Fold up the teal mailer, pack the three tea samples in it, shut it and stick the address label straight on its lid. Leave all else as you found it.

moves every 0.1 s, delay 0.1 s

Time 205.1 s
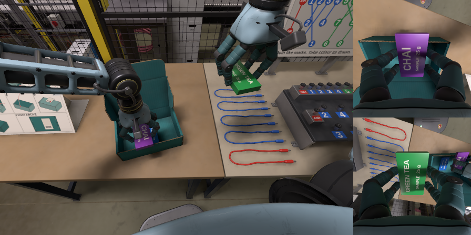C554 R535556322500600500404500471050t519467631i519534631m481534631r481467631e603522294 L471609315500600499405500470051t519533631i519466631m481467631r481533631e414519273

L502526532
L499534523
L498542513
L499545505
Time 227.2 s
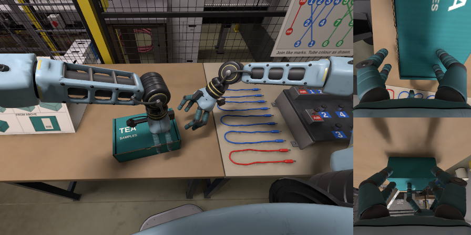C554 R510617335443581484528500404073t519455631i519545631m481545631r481455631e601547304 L485619316499600501472499596095t519555631i519444631m481445631r481555631e424532283

Lr500499501
hold
R499501500
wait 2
Lr500500501
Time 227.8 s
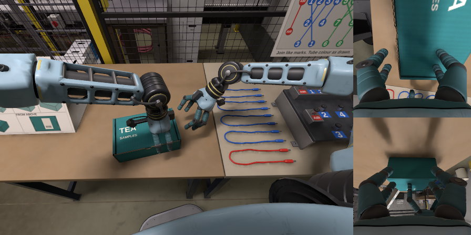C554 R510617335443581484528500404073t519455631i519545631m481545631r481455631e601547304 L486619316499600501472499596094t519555631i519444631m481445631r481555632e424532283

Lt500500499r500500501
Lt500500499r500501500
R502499499500501499500t500501500i500499500m500499500r500501500 L499499499t500503500i500498500m500497500r500503500
R517496501500507496500t500509500i500487500m500487500r500513500 L499485499
R536492503501515492500t500503500i500497500m500497500r500503500 L496470499t500492500i500506500m500507500r500496499
R553487504501522488500t500512499i500482498m500482498r500518498 L483468493499497500500t500488500i500512500m500512500r500490499e483480488
R563484504502526485500t500498500i500503500m500503500r500497500 L467476486499493500500t500488500i500512500m500512500r500489500
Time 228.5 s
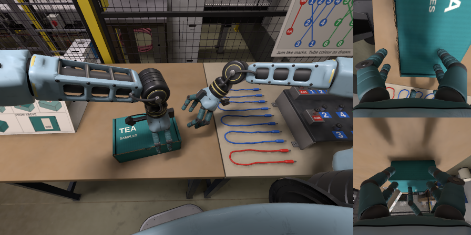C554 R515616335446583488521499402061t519460631i519538631m481539631r481462631e605547300 L485615315500600501472499596096t519556631i519444631m481444631r481556632e423530281

R567484505502529483500i500505500 L449484481499489500500t500488500i500511500m500512500r500488500
R568484506501530482500 L439487479500488500500t500495500i500510500m500505500r500489500
R568485508501530482500 L433488477500487500500t500495500i500505500m500505500r500496500
R569485508501530482500 L433488476499487500500i500504500m500505500r500495500
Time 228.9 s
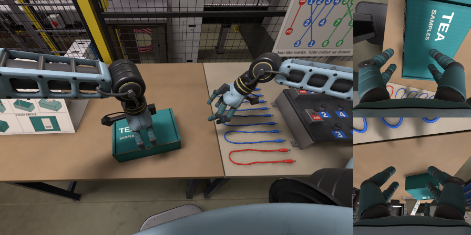C554 R538611338460592506488501401064t519459631i519540631m481540631r481461631e616549285 L470607311500600501462499593067t519541631i519458631m481457631r481543631e409524273

R570485507501530482500 L433487476499486501500t500491499i500511499m500512499r500489499
R570484507501530482500 L435487477499487501500t500499500i500502500m500503500r500497500
R570484507501530482500 L442489479499488501500e465502453
R570484508501530482500e502507488 L453491482499490501500
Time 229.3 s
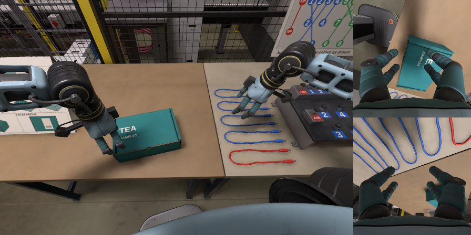C554 R563606342484597517455508411066t519459631i519541631m481541631r481459631e621552273 L448603303500600501448499585053t519535631i519465631m481465631r481535631e392522256

R570485509501530482500e501506494 L471495488r500502500
R568486508501529482500 L486498494
R561487507501526484500
R549489505501521486500
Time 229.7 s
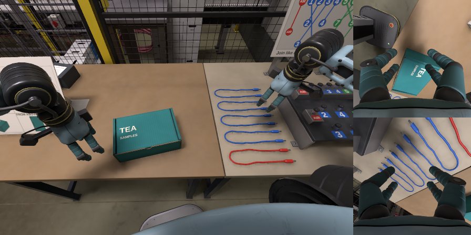C554 R588601345510598519430521432067t519459631i519542631m481541631r481459631e622555270 L436601298500600501441500581059t519538631i519462631m481463631r481537631e385524245

R531492503501514491500
hold
hold
hold
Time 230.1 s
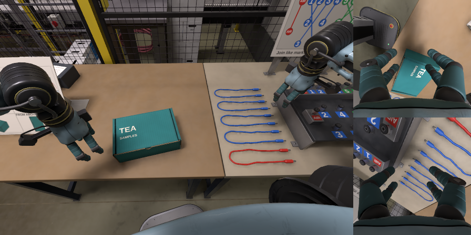C554 R601598347524595517421530447067t519459631i519542631m481541631r481459631e622554269 L436601298500600500441500581060t519538631i519462631m481463631r481538631e385523245

hold
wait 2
L499499498
L499498498
hold
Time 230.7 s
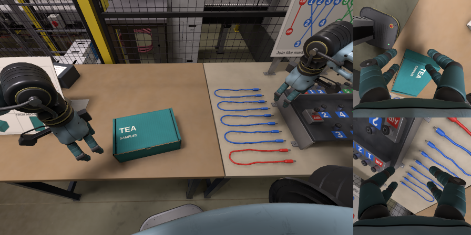C554 R601598347525595517421530447067t519459631i519542631m481541631r481459631e622554270 L436601298500600500441500581060t519538631i519462631m481463631r481538631e385523245

hold
hold
B500501501
B503506509
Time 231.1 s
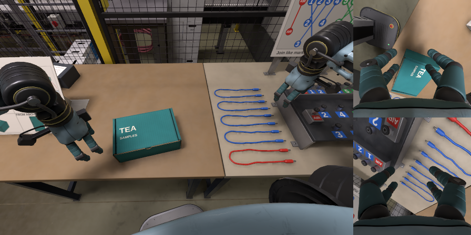C554 R601598347525595517421530447067t519459631i519542631m481541631r481459631e622554270 L435600298500600500441500581060t519538631i519462631m481462631r481538631e385523245

B507515523
B511526539
B514536553
B517544563
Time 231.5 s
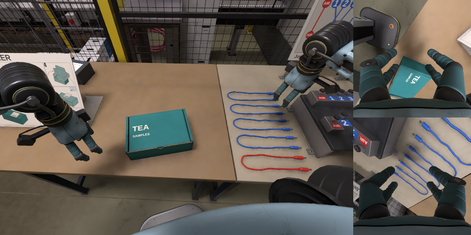C554 R600599347525595517421530447067t519459631i519542631m481541631r481459631e623554267 L434600298499600500441500581060t519538631i519462631m481462631r481538631e385524247

B518548569
B518548570
B517545566
B515539558
